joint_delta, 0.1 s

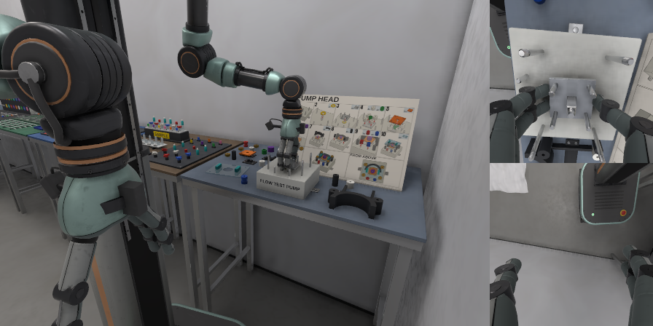R joints -44 19 125 14 -80 -79, 182 -290 137, 0 0 -100, 0 100 0, 126, tips 0 -75 146, 12 74 147, -12 74 147. L joints -21 16 102 15 -80 -99, 292 314 78, 0 0 -100, 21 98 0, 52, tips 0 35 145, 12 -34 147, -12 -34 147. Torso joints 945. Base. Camera 392 -471 374, -28 89 -35, 95 30 -2

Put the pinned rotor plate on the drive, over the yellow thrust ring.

L500499498499502499502t500502500i500498500m500498500 B500500500
